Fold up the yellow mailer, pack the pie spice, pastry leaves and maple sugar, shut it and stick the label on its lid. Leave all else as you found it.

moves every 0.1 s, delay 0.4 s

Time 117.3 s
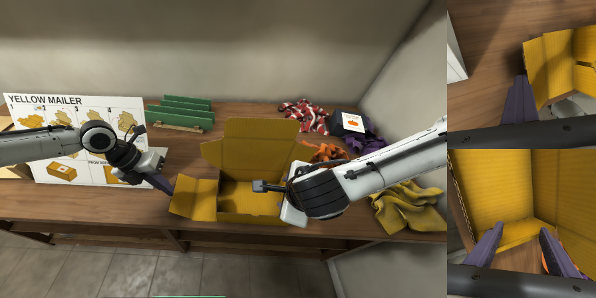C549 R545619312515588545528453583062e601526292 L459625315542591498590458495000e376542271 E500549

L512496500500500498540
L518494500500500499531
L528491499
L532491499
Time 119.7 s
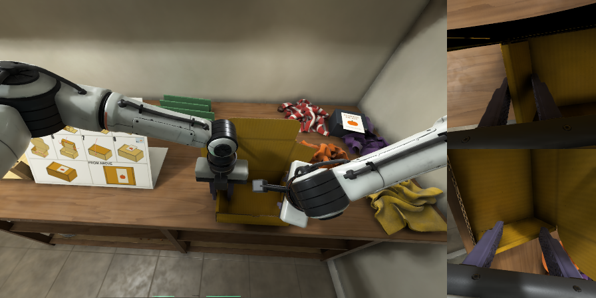C549 R545619312515588545528453583062e601526292 L497630313497600500600503494035e431535304 E500549

L494501501
L497501501
L495502501
L495502501500501505500
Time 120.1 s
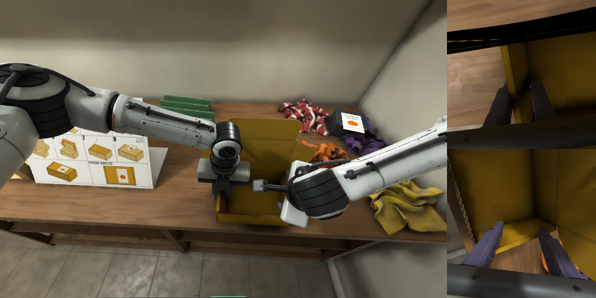C549 R545619312515588545528453583063e602526292 L497631313496600500600504495023e431535304 E500549

hold
hold
R498508498497499511500
R496507498497499520500
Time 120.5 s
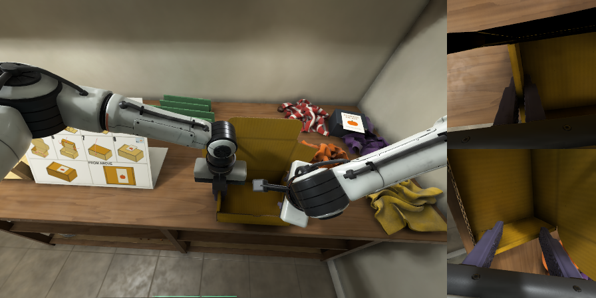C549 R545619312516588545528453583063e601526292 L496631313497600500600503495009e429535304 E500549

R496506497497499523500e553517453
R497506498497499522500e547521449 L496503500500501505540
R498506498497499514500e527514466 L496503500500501505540
Re508505489 L496503500500501505540
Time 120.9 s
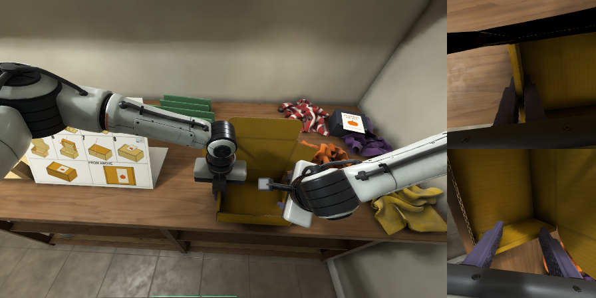C549 R545619312507589545533455583063e606527289 L496631313497600500600503495009e429535304 E500549

L496503500500500505540
L500500501501500503534
hold
hold
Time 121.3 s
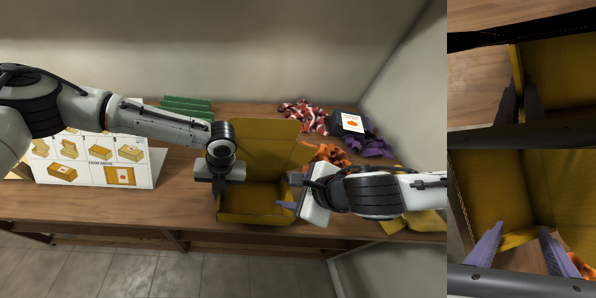C549 R544618312485587546541463583062e624533270 L494631313495600500600505494028e429535304 E500549

hold
hold
hold
L500499500
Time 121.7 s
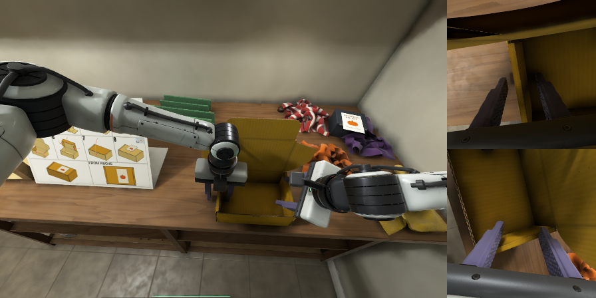C549 R544618312485587546541463583062e624533270 L494631313493600501600507494049e431535304 E500549

L497490501500500502500
L493481502500503504500
L493477503500515505500e503481499
L495479503501527507500
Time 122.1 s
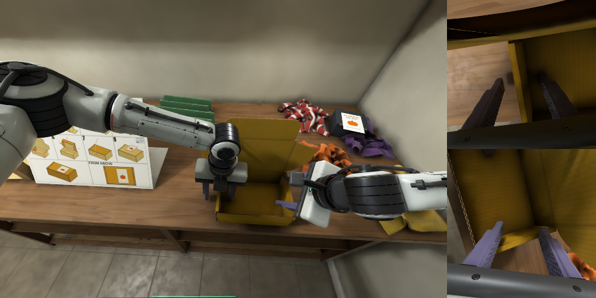C549 R544618312485587546541463583062e624533270 L494631313492600501600508494062e431534304 E500549

L499485505502534508500
L504491505503536508500
L507493506506536509500
L508493506508535509500e519486498
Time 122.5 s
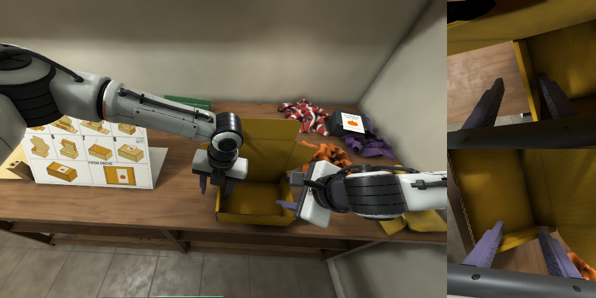C549 R544618312485587546541463583062e624533270 L492623314487599504597514479062e431529304 E500549

L508494504508534508500e516484497
L508497501509533506500
L508499497508533504500
L506501495506530503500
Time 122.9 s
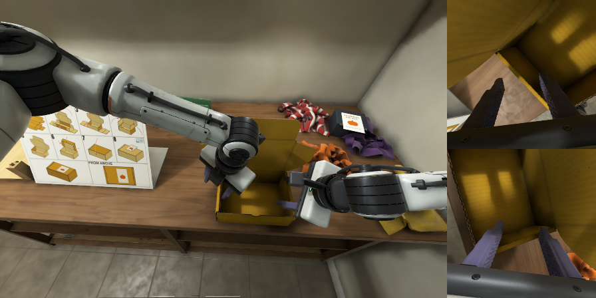C549 R544618312485587546541463583062e624533270 L493618316480596520570528434062e437524303 E500549

L502502496503518502500
L497503497
L495504498
L494506499
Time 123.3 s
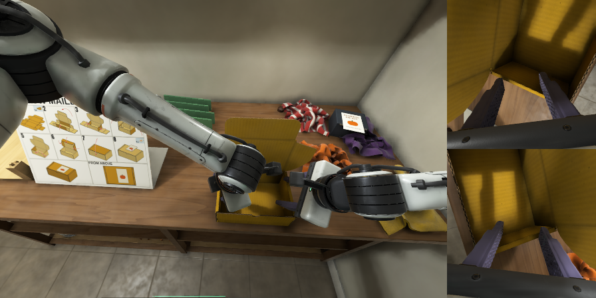C549 R544618312485587546541463583062e624533270 L497617315488590541527543414062e442519302 E500549

hold
L494504500
hold
hold
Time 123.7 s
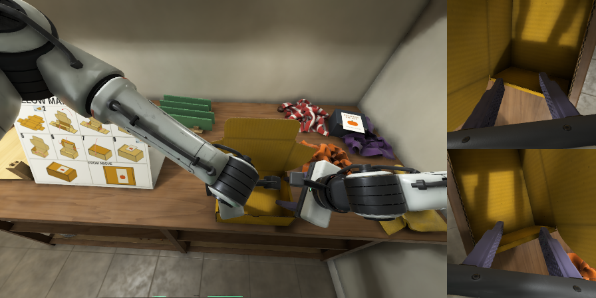C549 R544618312485587546541463583062e624533270 L498617314493589544517545412062e441518302 E500549

L494508499
L494511499
R500509498 L494513499
L494515498
L493518497
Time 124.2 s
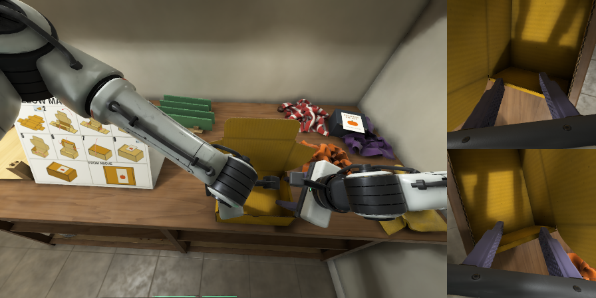C549 R544618312485587546541463583062e624533270 L498617314493589544518545412062e440518302 E500549

L493520496e504508501
L493520496
L493520496
L493520496493498501507
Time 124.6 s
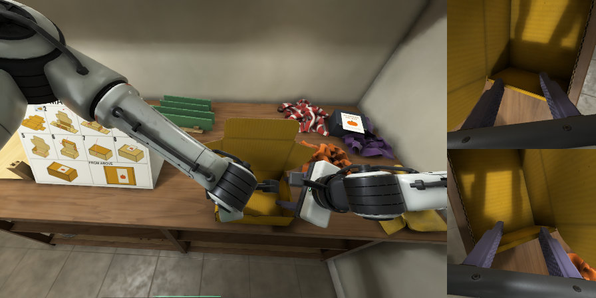C548 R544618312485587546541463583062e624533271 L497619314493588546517547413064e442519303 E500549

hold
hold
hold
hold
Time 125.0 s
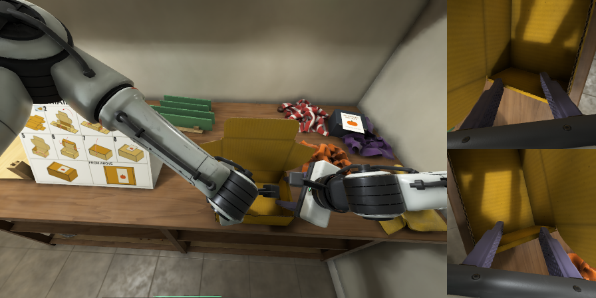C548 R544618312485587546541463583062e624533271 L497619315492586550517550415065e444519303 E500549

L496510497
L500502498
L506496498493498500500
L512492498
L509493500
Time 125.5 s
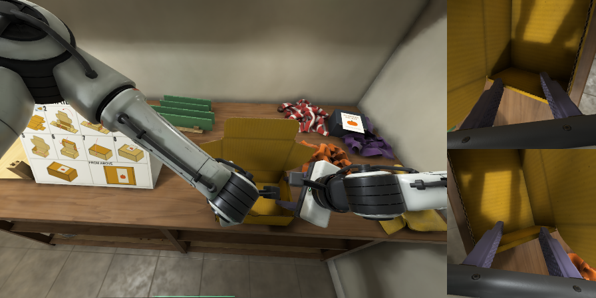C548 R544618312485587546541463583062e624533271 L497619315492586550517551415065e444519303 E500549

hold
L500501501
hold
L500501502500500500514
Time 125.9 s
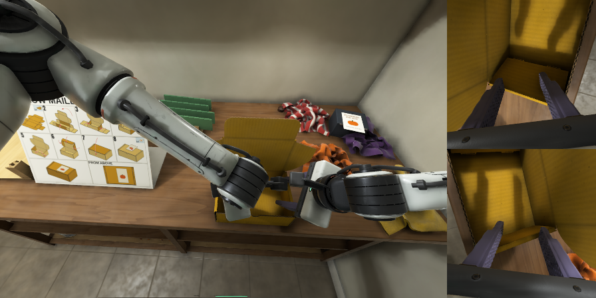C549 R544618312485587546541463583062e624533270 L501616313491590544518545412062e444518302 E500549

R500510497 L499501505502501501500
R500511497 L497502509504502501500
R501512497 L495504508
R501513496 L493505505501502500500
L492505502
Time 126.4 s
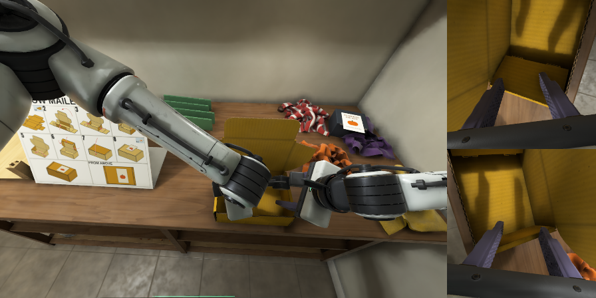C549 R544618312485587546541463583062e624533270 L501616313491590543518544412062e445517302 E500549

L491504502
L492504501
L493505501
L493505502
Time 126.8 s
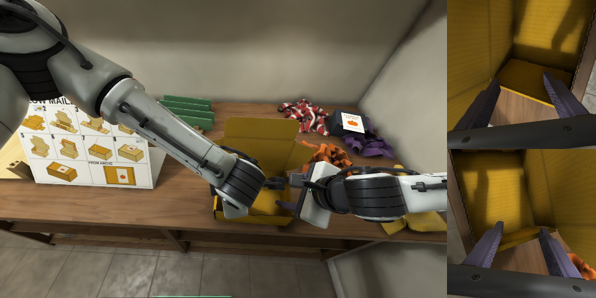C549 R544618312485587547541462583063e624533271 L499617316492588547516548413076e443518302 E500549

L493505502
hold
hold
L499504505502503504506
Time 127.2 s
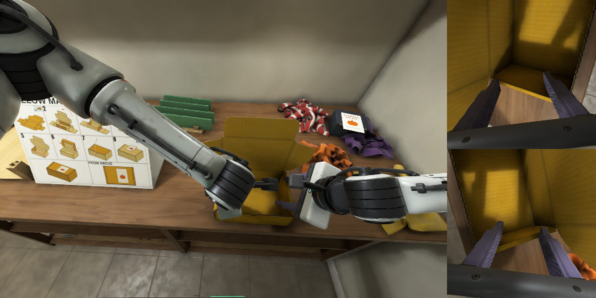C549 R543618312484587547541462583063e624533271 L497617316494588547516548414076e441518302 E500549

L504503507504506504500
L506505507505506503500
L505506505505505502500
R502514496 L500505503
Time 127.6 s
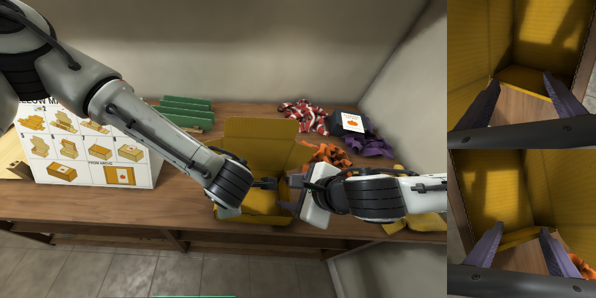C549 R544618312484587548541462583063e624533271 L497617316494588547516547413076e441518302 E500549

R503514496 L495502501e497496500
R504515496 L492500501500501500500
R505515496 L490500502
R505516495 L488500502
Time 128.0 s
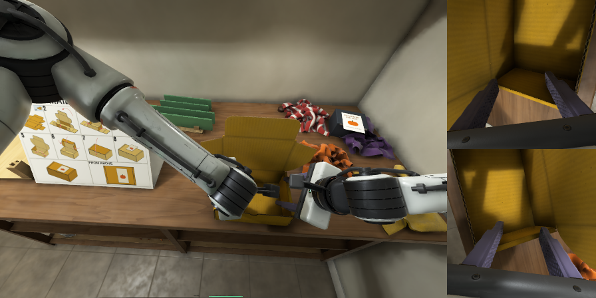C549 R544618312485587548541462583063e624533270 L499619318495584553508554416082e444519302 E500549

R505516495 L488500501
L489500501
hold
hold
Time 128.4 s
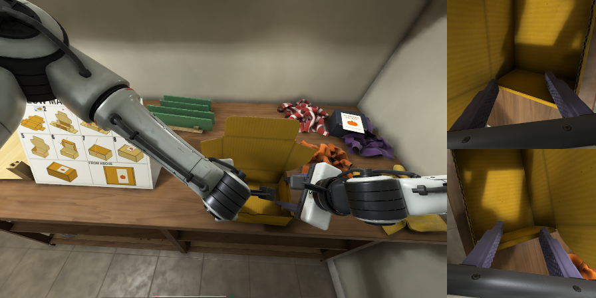C549 R544618312484586548540461583062e624534270 L498619318498584554508554416082e442518302 E500549

hold
L494505501496500503500
L494507501494500503500
L494508500494500503500
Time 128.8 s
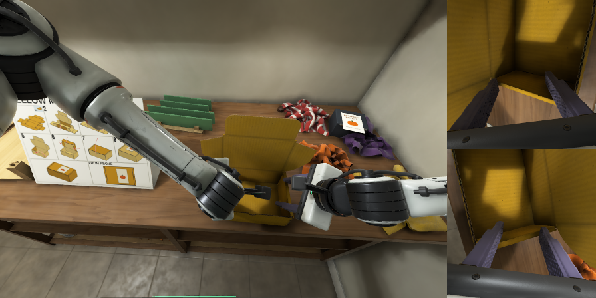C549 R544618312483586548540462583063e625534269 L497619319498584554509554416082e440518302 E500549

L494510500495500503500
L494511499496500503500
L493514498
L493517497
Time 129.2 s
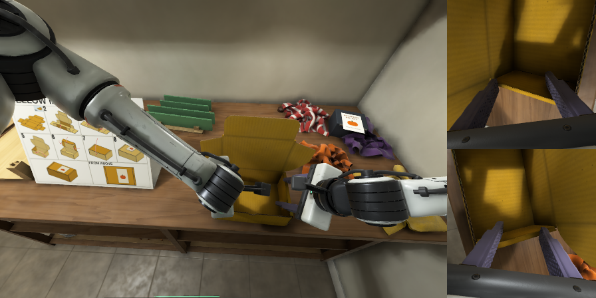C549 R544618312483586548541462583063e625534269 L497620319498586550509550414082e439518302 E500549

L492519496
L492519496
hold
hold
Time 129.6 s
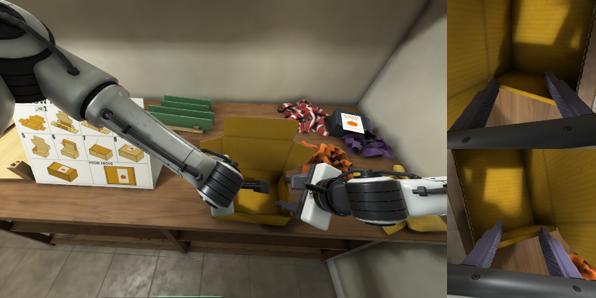C548 R544619312483586548541462583063e625534270 L497621319498587549509549413083e438519303 E500549

R504510497 L497510497
R502505498 L501502497
R501500498 L506495497
R500495498 L509490497e503490498
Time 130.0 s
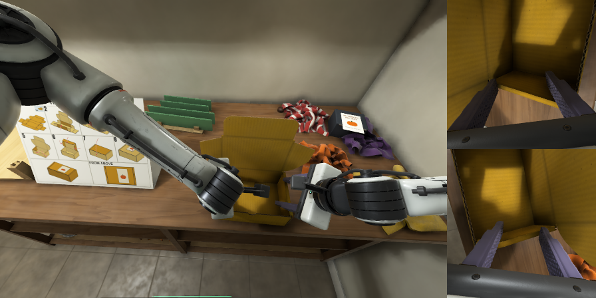C548 R544619312483586548541462583063e625534270 L496621319498586552509552415085e440520303 E500549

R499495498 L507491498
L502496499
R500500500 L500500500
hold
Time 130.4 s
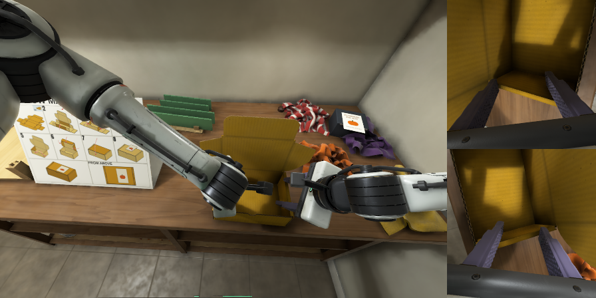C549 R544618311485588545542465584061e624532269 L498619318496588548508548412082e441517301 E500549

hold
hold
L500501499
hold
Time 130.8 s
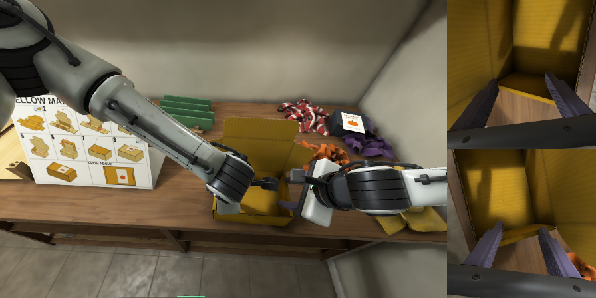C549 R544617311484589544541466584061e624532270 L499617317496589546508546412082e441516301 E500549

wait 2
R500493499494504499500 L499484494
R501484496486509497500 L497467488500499500504
R503475492481512495500e484471516 L487461485499497499500
R504470489480514495515e484470513 L477464484498492498500
R505473489485520498500e490479506 L468473486495479495500
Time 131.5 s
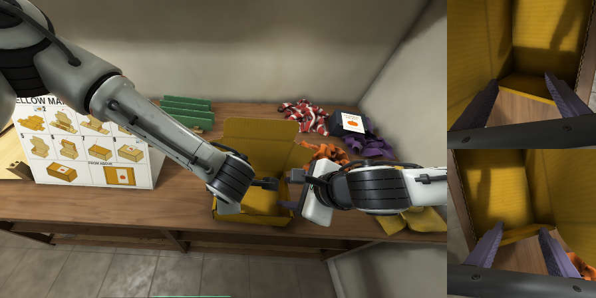C549 R544617311484589543541466584061e624532270 L499618317496589546508546412082e441516301 E500549

R506480490491525500500e496488500 L463483487492467492500e464491491
R508483491494527501500e500491496 L457487487490461490500e455495488
R508482490494527501500 L450486485490460490500e445498482
R509481488495527501500 L448485484490461490500e439501475
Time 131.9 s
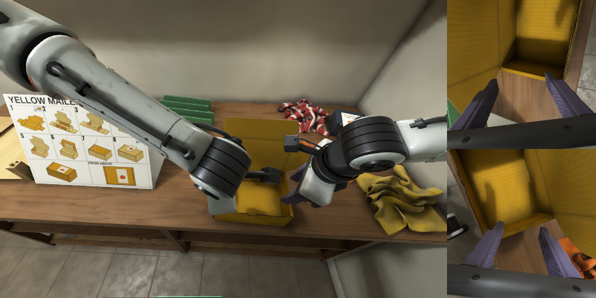C549 R545607308495597522554484582061e619521275 L494602311495589545514545412085e433506298 E500549

R510480488495527501500 L448485484490461490500e438504467
R510479488495527502500 L449485484490460491500
R510479488495527502500 L451485485490461491500
R508482489495524501500 L457486487491466492500
